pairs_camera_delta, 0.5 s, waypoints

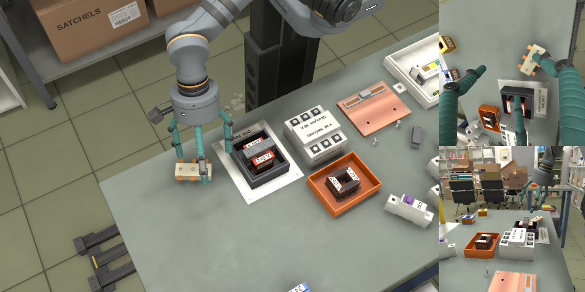R -34 37 1081, 9 78 62, -88 -23 41, 117. Camera 2072, -5 -51 -86

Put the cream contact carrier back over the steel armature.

position x=-34 y=+30 z=+37 rotation rx=-0.4 ry=+2.8 rz=+5.9
